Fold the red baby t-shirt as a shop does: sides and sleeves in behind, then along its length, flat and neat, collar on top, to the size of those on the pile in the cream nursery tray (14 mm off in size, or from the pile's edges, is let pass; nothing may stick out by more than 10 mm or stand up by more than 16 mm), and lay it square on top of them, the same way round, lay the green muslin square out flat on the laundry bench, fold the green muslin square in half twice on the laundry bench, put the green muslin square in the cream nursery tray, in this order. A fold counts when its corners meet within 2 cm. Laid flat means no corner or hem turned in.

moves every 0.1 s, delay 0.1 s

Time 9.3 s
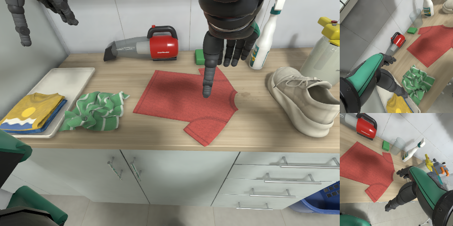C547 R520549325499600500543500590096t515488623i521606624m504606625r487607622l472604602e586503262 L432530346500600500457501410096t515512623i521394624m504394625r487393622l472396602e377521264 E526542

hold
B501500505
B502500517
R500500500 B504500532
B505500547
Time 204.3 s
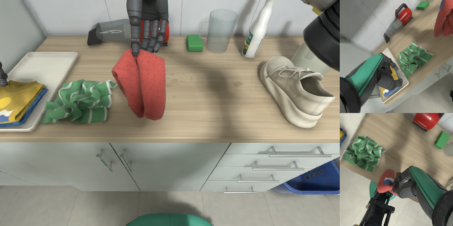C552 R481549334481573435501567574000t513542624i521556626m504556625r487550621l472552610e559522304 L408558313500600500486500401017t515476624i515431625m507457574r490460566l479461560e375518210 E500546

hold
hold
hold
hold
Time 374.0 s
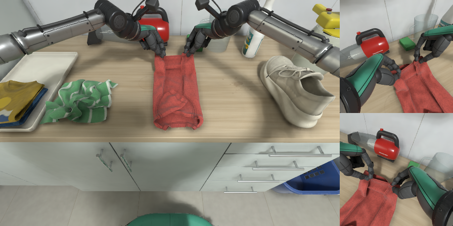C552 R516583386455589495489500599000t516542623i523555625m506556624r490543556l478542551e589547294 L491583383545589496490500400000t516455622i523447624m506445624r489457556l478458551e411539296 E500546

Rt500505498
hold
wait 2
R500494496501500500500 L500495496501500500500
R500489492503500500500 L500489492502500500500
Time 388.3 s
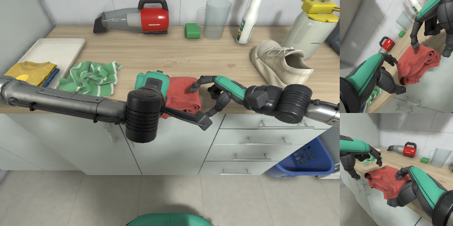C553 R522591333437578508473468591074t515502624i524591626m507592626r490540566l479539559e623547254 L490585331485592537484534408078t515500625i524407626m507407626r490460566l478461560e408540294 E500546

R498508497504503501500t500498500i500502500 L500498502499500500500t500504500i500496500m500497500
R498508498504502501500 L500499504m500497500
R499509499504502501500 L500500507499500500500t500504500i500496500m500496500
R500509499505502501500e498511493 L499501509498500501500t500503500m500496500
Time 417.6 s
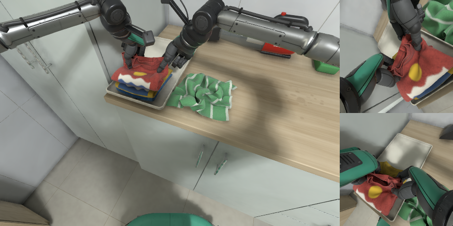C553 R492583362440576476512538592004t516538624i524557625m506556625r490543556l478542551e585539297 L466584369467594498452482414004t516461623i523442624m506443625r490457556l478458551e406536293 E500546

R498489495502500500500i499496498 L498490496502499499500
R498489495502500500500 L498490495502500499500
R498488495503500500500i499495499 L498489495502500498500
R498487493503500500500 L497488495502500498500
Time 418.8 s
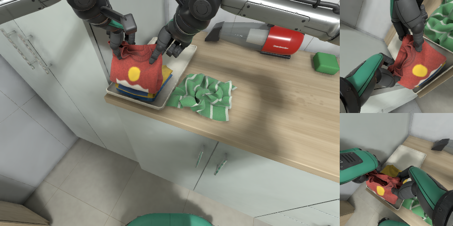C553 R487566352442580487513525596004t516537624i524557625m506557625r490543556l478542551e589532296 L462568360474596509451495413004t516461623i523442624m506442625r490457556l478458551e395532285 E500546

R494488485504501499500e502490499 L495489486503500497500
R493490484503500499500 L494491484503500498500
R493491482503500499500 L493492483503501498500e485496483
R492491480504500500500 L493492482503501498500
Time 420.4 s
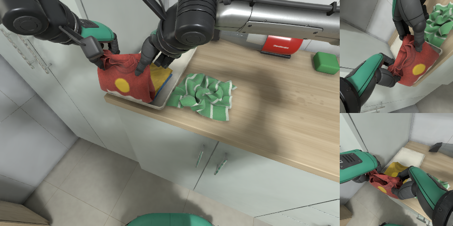C553 R481563335443582497516514598004t516537624i524558625m506557625r490543556l478542551e589528296 L456566344481596519448507415004t516461623i523442624m506442625r490457556l478458551e382532269 E500546

R505506511496499500500 L504506510496499502500
R506505514496499500500 L506505513496499502500
R506505515496499501500 L506504514497499503500
R506505515496499501500 L505504514497500503500
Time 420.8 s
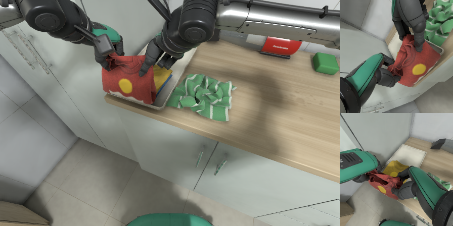C552 R483566339442581492515520597004t516537624i524558625m506557625r490543556l478542551e589530296 L458569348478597514449501414004t516461623i523442624m506442625r490457556l478458551e385533275 E500546

R506506514496500500500 L505505513497500502500
R505508513496500500500 L505507512497500502500
R504509513496500501500 L504508511497500503500
R504510513496500501500 L504508511497500503500
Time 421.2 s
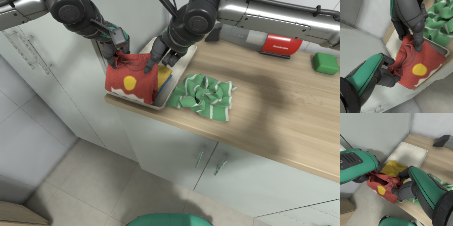C552 R485569345442580486514527595004t516537624i524558625m506557625r490543556l478542551e589532296 L460572354474596508450494414004t516461623i523442624m506442625r490457556l478458551e391533281 E500546

R505510512497500501500 L504508511497500502500
R505509511497500500500 L504509510498500502500
R504509511497500500500 L504508510498500503500
R503509510497500501500 L503507510498500502500
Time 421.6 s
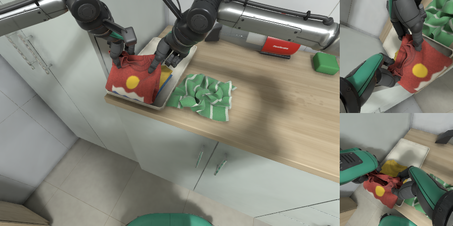C552 R487574351441578481513532594004t516537624i524557625m506557625r490543556l478542551e588535296 L462576358471596504450488414004t516461623i523442624m506442625r490457556l478458551e395534286 E500546

R504509510497500501500 L503507509498499501500
R504508510497500500500 L503508508498499501500
R503508510498500500500 L503507508498500502500
R503508509498500500500 L503507508e509498507
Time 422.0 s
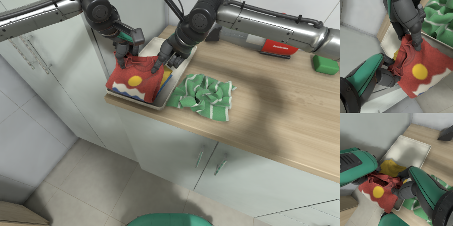C552 R488578355440577477513537592004t516537624i524557625m506557625r490543556l478542551e587537297 L463579363468595500451484414004t516461623i523442624m506442625r490457556l478458551e400535289 E500546

R503507508498499500500e497500502 L503506507499499501500
R503506507 L503505506498499501500
R503505506499500500500 L502505506
R502504505498500500500 L502504505499500501500
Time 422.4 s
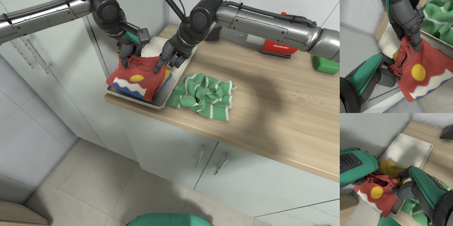C553 R490580359440576475512539591004t516537624i524557625m506557625r490543556l478542551e585537297 L464582366466594497452480414004t516461623i523442624m506442625r490457556l478458551e404534292 E500546

R501504504498500500500 L501503504
R501503504 L501503504499500501500
R502503503499500500500 L501502504
R502503503 L501502503499500500500
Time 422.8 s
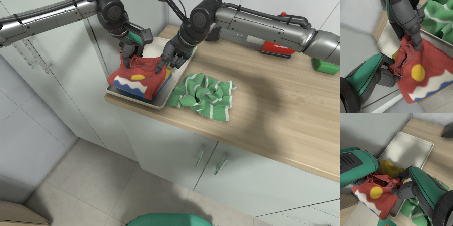C553 R490582361440575473512542590005t516537624i524557625m506557625r490543556l478542551e584538298 L465583368465594496452478415004t516461623i523442624m506442625r490457556l478458551e406535293 E500546

R501503502499500500500 L501502502499500500500
R501502502499500500500 L501501502499500501500
R501501502499500500500 L501501502
hold
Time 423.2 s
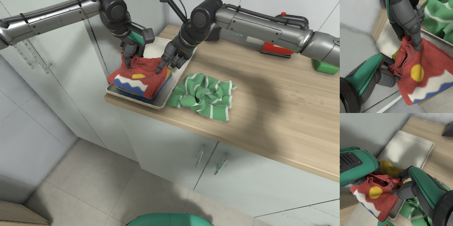C553 R491583362440575472511543590005t516537624i524557625m506557625r490543556l478542551e583539298 L465584369465593494452476415004t516461623i523442624m506442625r490457556l478458551e408535295 E500546

R500501501
L500500500
hold
hold
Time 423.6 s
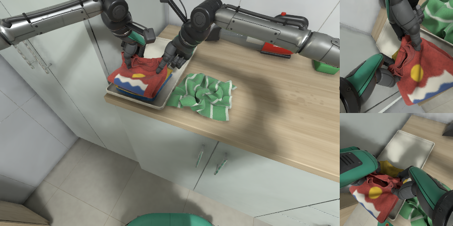C553 R491584362440575471511544589005t516537624i524557625m506557625r490543556l478542551e583539298 L465584369464593494453476415004t516461623i523442624m506442625r490457556l478458551e408535295 E500546

R501499500 L500500500499500500500
R501499501499499500500 L500500500499499500500
R501500502
R501500502 L500500500500499501500
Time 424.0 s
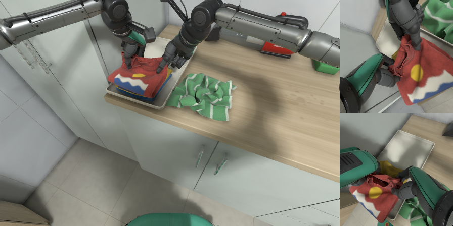C553 R491584363440574470511544589005t516537624i524557625m506557625r490543556l478542551e583539298 L465585369464593493453476415004t516461623i523442624m506442625r490457556l478458551e409535295 E500546

R502500503500499500500
R502500503 L501500500499499500500
R502500503499499500500 L501500500499499500500
L500500500500499500500
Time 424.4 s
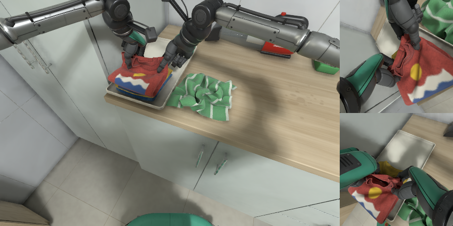C553 R492584364441574469510545589005t516537624i524557625m506557625r490543556l478542551e582540299 L465585369464593492455475415004t516461623i523442624m506442625r490457556l478458551e409535295 E500546

R501500502500499500500 L500500500500499500500
R501500502500499500500
L500500499
hold
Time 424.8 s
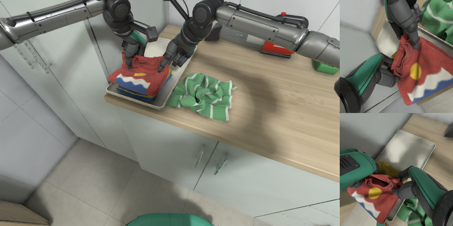C553 R492584365441574468509545589005t516537624i524557625m506557625r490543556l478542551e581540299 L466585369464593491455475414004t516461623i523442624m506442625r490457556l478458551e410535296 E500546

hold
hold
L500500500
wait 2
R500500501503499500500t500509498i499496499m500496499r500500501 L501500501501500500500t501485495
R500500501505499500500t500504498i500499499m500499499r500499502l500499501 L501500502502501499500t501486495i499507498m499508496
R500501501505500500500t499498500i500502500m500502500r500499505l501498506 L502500502502501499500t500490497i499505499m499506497r500501502l500501501
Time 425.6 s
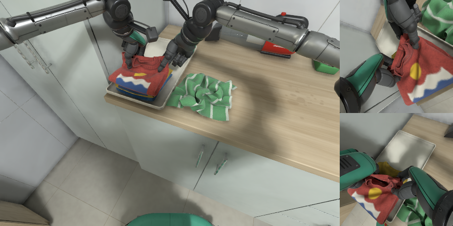C553 R492584365441575469508544590005t516537624i523557625m506557625r490543556l478542551e582540299 L466585369464593492455475414004t516461623i523442624m506442625r490457556l478458551e410535295 E500546

R500501502505500500500t499497500m500502500r500498505l500498505 L502500502502501499500t499500500i500501500m500500499r500502506l501501503
R501501502504500500500t499494500i500505500m501506500r500499504 L502500502502501499500t499507501i500496500m500495500l501502507
R500500502504500499500t499496500i500503500m501504500l500500502 L501500502502500499500i501497500m500497500l501502506
R500500502504500499500t500493500i500506500m500506500r500500502 L501500502502500499500t500510501i501493501m500493500r500500502
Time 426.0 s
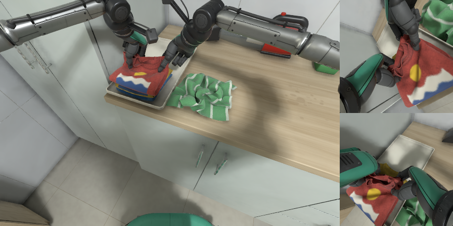C553 R492585366441577474508537592011t515533625i524560625m506560625r490541561l478539556e583540298 L466585370465594495454478414008t515464624i523441625m506440625r490459561l478459554e409536295 E500546

R500500501504500500500t500497500i500502500m500502500r500500502l501500502 L502500502502501499500t500506501i500497501m500497500r500500502l500501503
R500501501503500500500t500496500i500504500m500504500r500500502 L502500502t500510500i500494500m500494500l500500502
R500501502503500500500t500499500i500502500r500500502l500500502 L502500502501501499500t500502500i500499500m500499500r500500502
R500501502503500500500t500496500i500505500m500507500 L501500502502500499500t500505500i500494500m500495500r500500502
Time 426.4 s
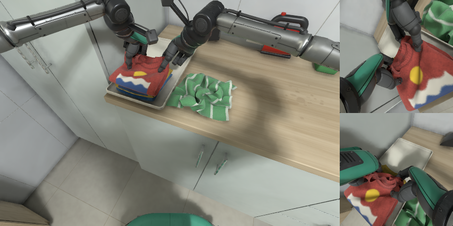C553 R492585367442578479508532594021t515528624i524565625m506564625r490541564l479539558e584540298 L467585371467594497453481414023t515473625i524435626m506435625r490460564l478461559e409536295 E500546

R500501502503500500500t500498500i500502500m500505501l500500501 L501500502502500499500t500500499i500498500m500498500
R500500502503500500500t500495500i500505500m500509501r500499501 L501500502t500505500i500494500m500494500
R501500502t500498500i500502500m500506501 L501500502t500501500i500499500m500498500r500500501
R501501502502501500500t500495500i500505500m499510501 L502500502501500499500t500506500i500494500m500494500
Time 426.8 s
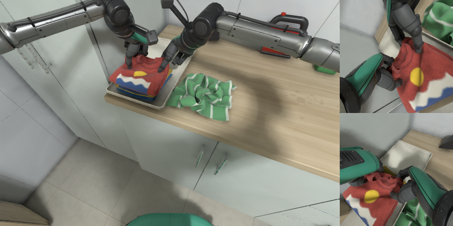C553 R492585368442579482508527596029t515525624i524569625m507569625r490541565l478539559e584541298 L468585373468595500452483414031t515476624i524430626m506430625r490460565l478461560e409536295 E500546

R500501503502501500500t500498500i500502500m499506501 L502500502t500502500i500498500m500498500
R500501502502500500500t500494500i500505500m499510500 L501500502501500499500t500507500i500493500m500493500
R500501502502500500500t500497500i500502500m500506500 L501500503t500501500i500499500m500499500
R500501503t500494500i500506500m500510500 L501500503t500506500i500494500m500494500
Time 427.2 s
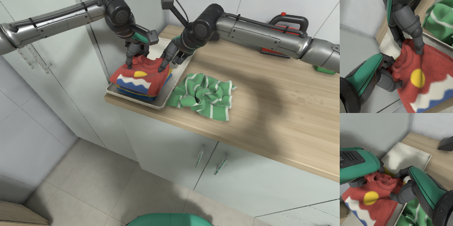C553 R492585369442580485509525597039t515521624i524574625m506576625r490540566l478539560e585541298 L468585374469595501452485414041t515481624i524425626m506425626r490460566l478461560e409537295 E500546

R500501503501501500500t500497500i500502500m500506501 L502500503501500499500t500502500i500499500m500499500
R501501502502501500500t500494500i500506500m500510501e500497500 Lt500507500i500493500m500493500
R501501502t500497500i500502500m500506501 L501500502t500501500i500499500m500499500
R501501502501500500500t500494500i500506500m500510500 L501500503501500500500t500506500i500494500m500494500
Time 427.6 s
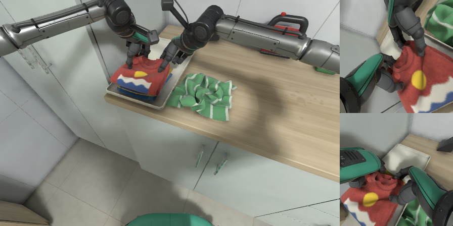C553 R492586371442580488510522597049t515515624i524578626m506582625r490540566l478539560e585541297 L469586375470595502452486413050t515486624i524421626m506421626r490460566l478461560e410537295 E500546

R500502502501500500500t500497500i500503500m500505500 L501501503501500499500t500502500i500498500m500499500
R500501503502501500500t500494500i500506500m499509500 L501500503t500507500i500493500m500493500
R500501503t500497500i500503500m499506500 L501500503t500502500i500498500m500498500
R501501502501500500500t501495500i500505500m499508500 L502500502501500499500t501507500i500494500m500493500
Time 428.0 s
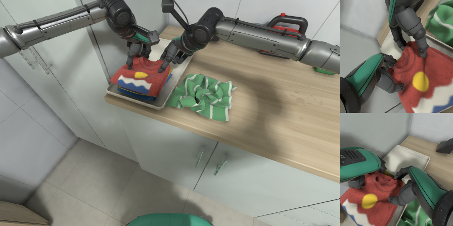C552 R493586372442580490510520598060t514510625i524584626m506588625r490540566l478539560e585541298 L469586376471596503452488413059t514490624i524416626m506416626r490460566l478461560e410538296 E500546

R501501502501500500500 L502500502t501503500i500498500m500498500
R501501503501501500500t500495500i500505500m500507500 L501500503501499500500t500508500i500493500m500493500
R500501503501501500500t500496500 L501500503t500506500i500494500m500494500
L501500502500500499500
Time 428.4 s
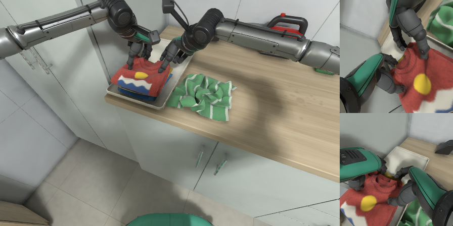C552 R493586373441581492511518598070t515505625i524589626m506593625r490540566l478539560e585541298 L470586377471596504452489413071t515496625i524411626m506410626r490460566l478461560e411538296 E500546

Rm499503501
Rm499501501 L500500500500500500500
Rm499500501
Rm499499501
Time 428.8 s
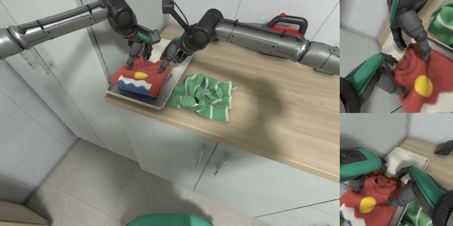C552 R493586374442581493511517598075t515503625i524591626m506596625r490540566l478539560e585541298 L470586378472596504452489413080t515501624i524406626m506405626r490460566l478461560e411538296 E500546

Rm499498501
Rm499498501
Rm499498500 Lm500501500
R502500499497500501500t500502500i500499500m500499500 L499499500498500501500t500496501m500502500
R503499499495500501500t500508500i500497500m500497499r500500498l501500499 L499498501497500502500t500499500m500501500
R504499500495500501500t500515500i499493500m500493499r500500497l501500497 L499498502497499502500t500497500m500501500
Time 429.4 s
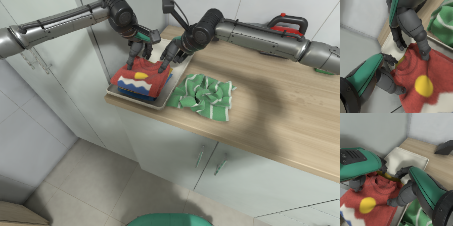C552 R493586373441580492511518598074t515503625i524591626m506594626r490540566l478539560e585541297 L470586378471596502452488413080t515500625i524406626m506406626r490460566l478461560e412538296 E500546

R504498500495500501500t501520499i499490500m499490499r500500497 L499498502496499502500t500492500i499503500m500503499r500500497l501500498
R504498500494500500500t500494500i500502500m499499501r500500502l500500501 L499498502496500502500t500501500i500499500m500500499r501500500l501500500
R503497500494501500500t500489500i501504500m500500501r500500502l500500502 L499498502496500502500t500496500i500502500m500504500r500500499l501500499
R503498499495501501500t499486500i501507500m500504501 L499498501496499502500t500504499m500499500r500500502l500500501
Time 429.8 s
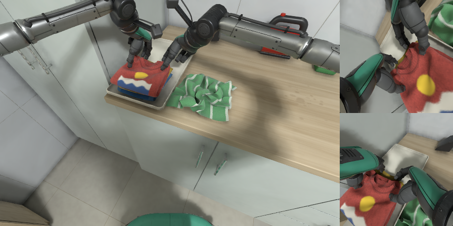C552 R495586373440579485511526596051t516518624i523583626m506586625r490540563l479539557e584541298 L470585378469595497453482413072t515495625i524407626m506408625r490460565l479461559e415537298 E500546

R504498499495500501500m500504500r500500501l500500501 L499498501496500503500i500500499
R505499500494500500500i500501500 L499498501496500503500i500501499r500500501
R504499500494500500500t500499500m499503500 L500498502496500502500t500501500
R503499500495500501500 L499498502496499502500i500501500
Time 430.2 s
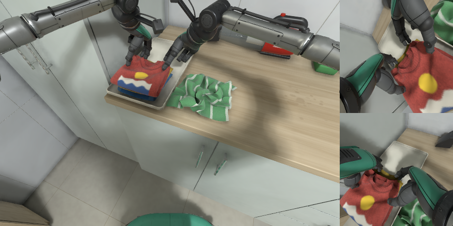C552 R497585373439577480511534593070t515505625i524590626m507589625r490540566l479539559e583541298 L469585379465593491455475415076t515498624i524407625m506408625r490460566l479461560e419536300 E500546

R503498500495501501500 L499499502496499502500
L499499501497500502500
R501500500499500500500
R500500499m499501500
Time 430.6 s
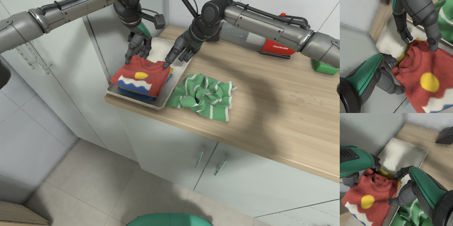C552 R498584373438575475512540591071t515504625i524590626m506590625r490540566l479539560e583541298 L469584379463592485456468416075t515498624i524408625m506408625r490460566l479461560e423535301 E500546

hold
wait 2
L500500500
L499500501
hold
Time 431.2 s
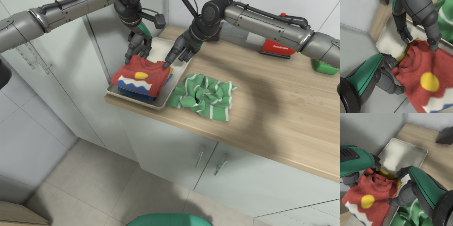C552 R498584372439575475511540591071t515504625i524590626m506591625r490540566l479539560e583541298 L469584379462591485456468416075t515498624i524408625m506408625r490460566l479461560e423535301 E500546

Rm499500501 L500500500
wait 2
R499499500504501499500t500501500m500499500 L500498499504499498500t500499500i500501500m500502500
R498498499508501499500t500507500i500498500m500497499r500500499l500500499 L501497498509498496500t500498500i500502500m500503500
R497496499509501499500t501514500i499494500m500494499r500500497l501500497 L501497497510498495500t500494500i500503500r500500499e479500492
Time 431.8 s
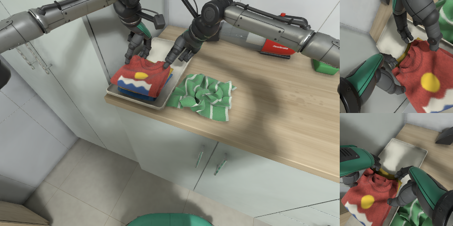C552 R498584373439576477512538592070t515504625i524590626m506590626r490540566l479539560e583540298 L468584379464592487456471415075t515498624i524408625m506408625r490460566l479461560e421535300 E500546

R497496498509501499500t501514500i499493500m500493499e507495498 L500497497509499495500t500498500r500500499
R498497498509501499500t500497500i500500499m501499501r500500501l500500501 L500497497509499495500r500500501
R498498499509501499500t499493500i500502500m501501501l500500502 L501499497508499496500t500501500m500501500r500500501
R498499499507501499500m500502500 L501499498506500496500
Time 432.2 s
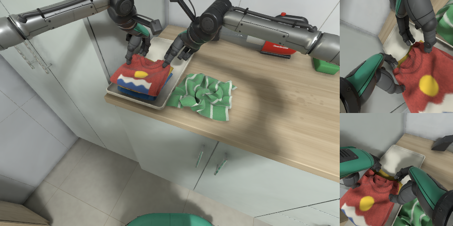C553 R497582372440579489514524596052t516516625i523584625m506583625r490540564l479539557e587539297 L469583379470596500457487411069t515495624i524411625m506410625r490460566l479461560e413535297 E500546

R498500498506501499500t500498499i500499500m500500499 L500500498505500497500t500498500i500502500m500502500
R498501498505501499500i500497500m500499500 L500501497504500498500t500494500i500503500m500502500r500500499
R498501498504501499500t500502500i500498500m500497500 L500501497503500498500t500497500
R499501498504501500500t500503500m500499500 L500501497503500498500t500496500i500503500m500502500
